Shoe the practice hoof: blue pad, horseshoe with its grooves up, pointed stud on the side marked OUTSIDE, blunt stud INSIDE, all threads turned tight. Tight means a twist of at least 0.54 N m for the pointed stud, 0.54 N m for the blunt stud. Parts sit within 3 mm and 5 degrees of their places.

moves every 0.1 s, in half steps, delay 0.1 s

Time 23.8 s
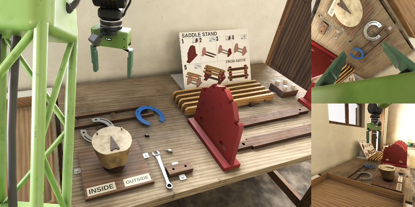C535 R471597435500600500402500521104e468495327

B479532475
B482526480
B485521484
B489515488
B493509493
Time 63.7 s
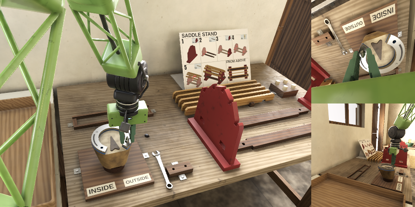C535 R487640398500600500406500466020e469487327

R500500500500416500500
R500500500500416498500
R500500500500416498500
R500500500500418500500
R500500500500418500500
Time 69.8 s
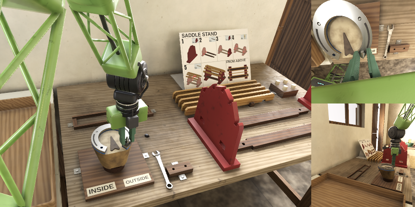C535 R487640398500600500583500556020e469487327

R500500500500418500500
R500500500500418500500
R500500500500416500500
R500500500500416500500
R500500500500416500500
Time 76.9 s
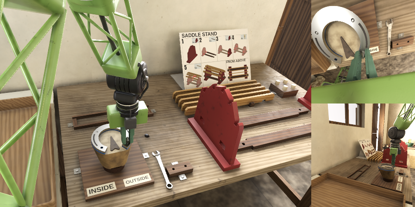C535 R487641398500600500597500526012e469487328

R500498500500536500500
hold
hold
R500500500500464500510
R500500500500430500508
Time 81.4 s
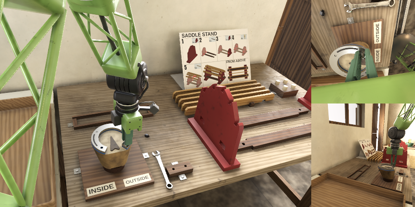C535 R487641398500600500545500411012e469487328

R500500500500524500500
R500500500500558500500
R500500500500578500500
R500500500500584500500
R500500500500584500500
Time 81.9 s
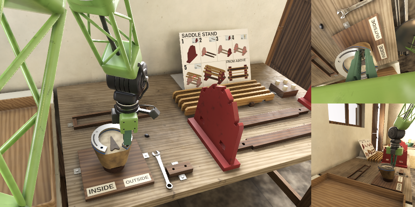C535 R487641398500600500512500401012e469487328

R500500500500584500500
R500500500500582500500
R500500500500582500500
R500500500500584500500
R500500500500584500500
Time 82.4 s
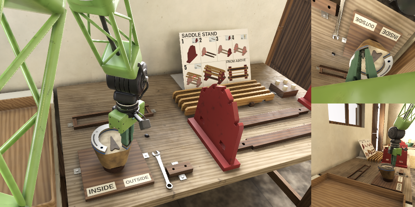C535 R487641398500600500439500421012e469487328

R500500500500584500500
R500500500500584500500
R500500500500582500500
R500500500500582500500
R500500500500584500500
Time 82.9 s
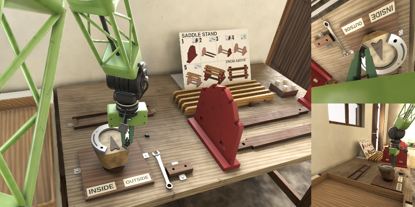C535 R487641398500600500401500486012e469487328

R500500500500584500500
R500500500500584500500
R500500500500584500500
R500500500500582500500
R500500500500582500500
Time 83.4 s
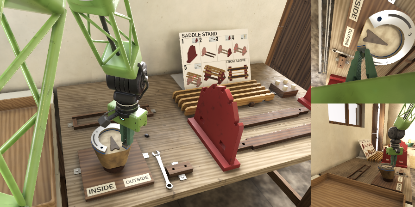C535 R487641398500600500420500560012e469487328

R500500500500584500500
R500500500500584500500
R500500500500584500500
R500500500500584500500
R500500500500582500500
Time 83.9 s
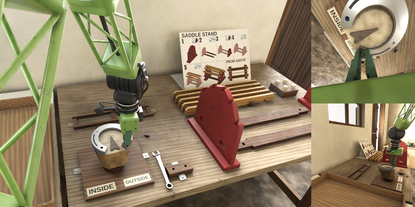C535 R487641398500600500484500599012e469487328

R500500500500582500500
R500500500500584500500
R500500500500584500500
R500500500500584500500
R500500500500582500500
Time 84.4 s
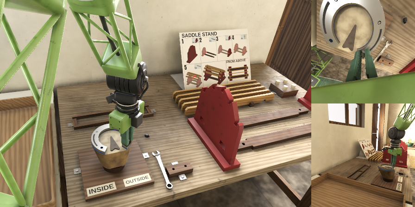C535 R487641398500600500558500582012e469487328

R500500500500582500500
R500500500500584500500
R500500500500584500500
R500500500500580500500
R500500500500552500500
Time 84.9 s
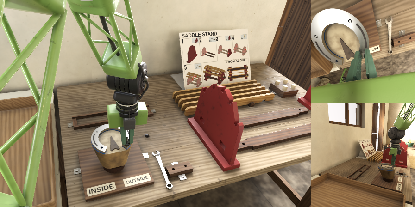C535 R487641398500600500598500518012e469487328

R500500500500520500500
hold
hold
R500500500500466500510
R500500500500432500508
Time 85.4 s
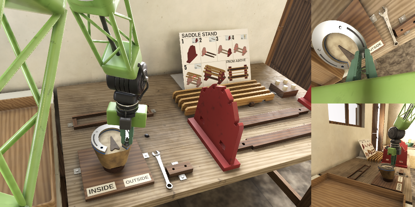C535 R487641398500600500600500495012e469487328

R500500500500416500500
R500500500500416500500
R500500500500416500500
R500500500500416500500
R500500500500416500500
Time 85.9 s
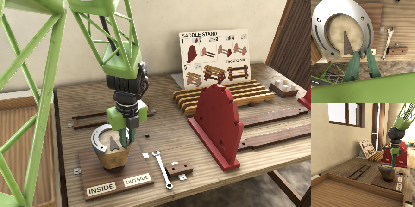C535 R487641398500600500579500561020e469487328

R500500500500418500500
R500500500500418500500
R500500500500416500500
R500500500500416500500
R500500500500416500500
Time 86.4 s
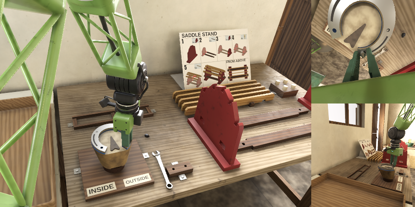C535 R487641398500600500513500599020e469487328

R500500500500416500500
R500500500500418500500
R500500500500418500500
R500500500500416500500
R500500500500416500500
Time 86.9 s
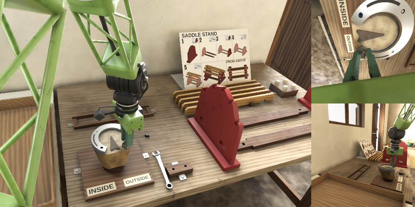C535 R487641398500600500440500580020e469487328

R500500500500416500500
R500500500500418500500
R500500500500418500500
R500500500500416500500
R500500500500416500500
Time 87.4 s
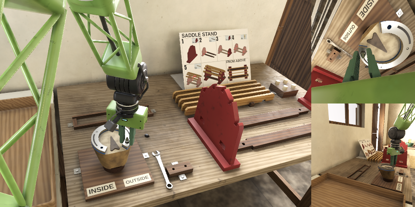C535 R487641398500600500401500516020e469487328

R500500500500416500500
R500500500500416500500
R500500500500418500500
R500500500500418500500
R500500500500416498500
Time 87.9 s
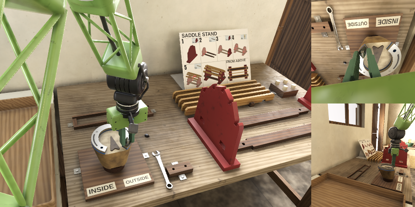C535 R487641398500600500418500442020e469487328

R500500500500416498500
R500500500500416500500
R500500500500416500500
R500500500500418500500
R500500500500418500500
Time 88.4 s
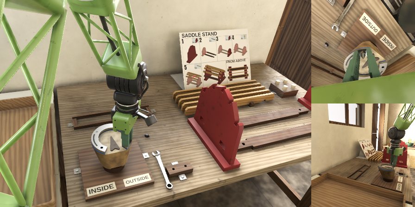C535 R487641398500600500483500402020e469487328

R500500500500416500500
R500500500500426500500
R500500500500458500500
hold
hold
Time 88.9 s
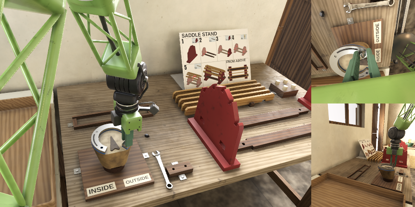C535 R487641398500600500545500411020e469487328

R500500500500500500480
hold
hold
hold
hold
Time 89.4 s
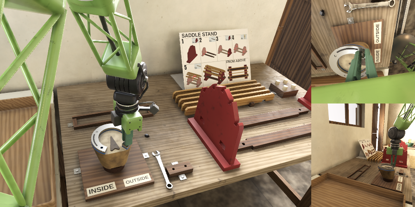C535 R487641398500600500546500411012e469487328

R500500500500524500500
R500500500500558500500
R500500500500576500500
R500500500500580500500
R500500500500582500500
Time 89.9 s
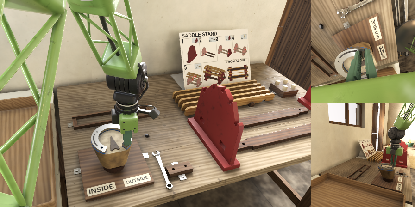C535 R487641398500600500513500401012e469487328

R500500500500582500500
R500500500500580500500
R500500500500580500500
R500500500500582500500
R500500500500582500500
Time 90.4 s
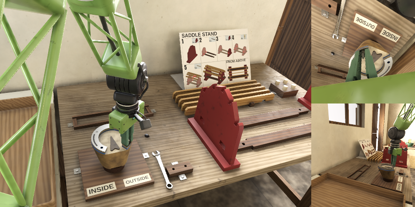C535 R487641398500600500442500419012e469487328

R500500500500582500500
R500500500500582500500
R500500500500582500500
R500500500500580500500
R500500500500580500500
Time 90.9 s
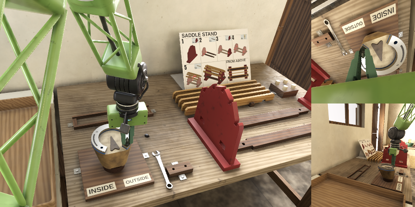C535 R487641398500600500402500482012e469487328

R500500500500582500500
R500500500500582500500
R500500500500582500500
R500500500500582500500
R500500500500580500500
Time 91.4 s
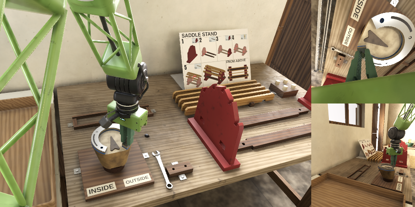C535 R487641398500600500416500554012e469487328

R500500500500580500500
R500500500500582500500
R500500500500582500500
R500500500500582500500
R500500500500582500500
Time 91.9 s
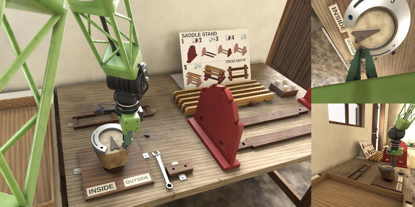C535 R487641398500600500476500597012e469487328

R500500500500580500500
R500500500500580500500
R500500500500566500500
R500500500500546500500
R500500500500532500500
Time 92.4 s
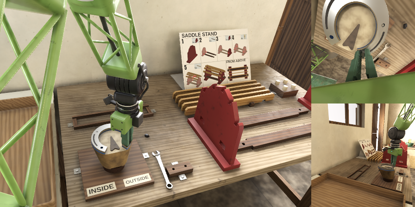C535 R487641398500600500545500589012e469487328

R500500502500526500500
R500500502500520500500
R500500502500512500500
R500500500500506500500
R500500500500506500500
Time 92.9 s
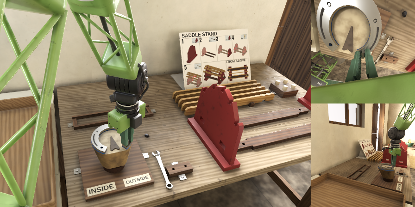C535 R487641398500600500562500578012e469487328

R500500500500506500500
R500500502500506500500
hold
hold
R500500500502502500511
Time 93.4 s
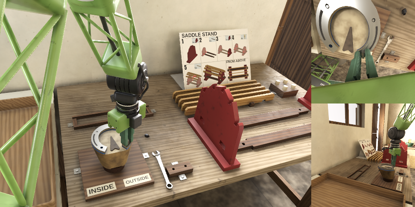C535 R487641398500600500565500576013e469487328

hold
R500500500500500500500
hold
hold
hold
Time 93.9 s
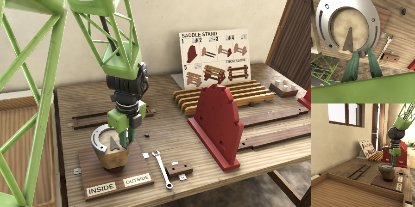C535 R487641398500600500565500576024e469487328

R500484500
R500460502
R505428513500498500500
R512416532500494500500
R524458566500490500500
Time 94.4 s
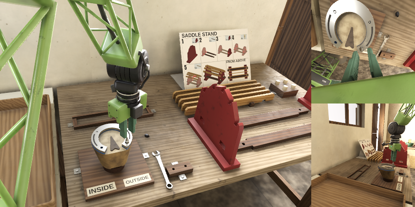C535 R488630400500600500565500576024e468484323

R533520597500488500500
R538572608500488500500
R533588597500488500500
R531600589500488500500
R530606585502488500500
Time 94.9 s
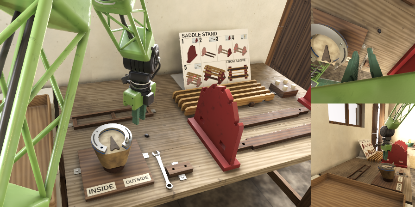C535 R495641424500600499556501583024e473496340

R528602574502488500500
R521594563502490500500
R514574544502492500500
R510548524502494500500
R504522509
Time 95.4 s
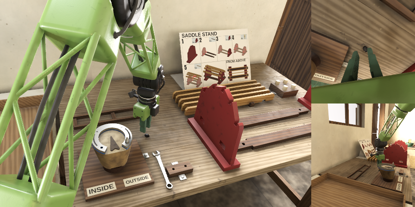C535 R501664440500600500548501588024e480516362

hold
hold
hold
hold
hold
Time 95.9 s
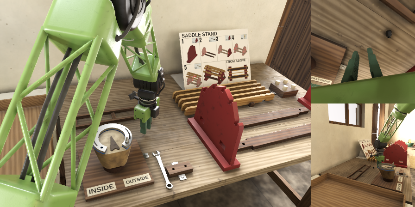C535 R501666441500600500548500588024e480518364

hold
R501482506
R502468518500498500500
R506476552500492500500
R509498580498488500500
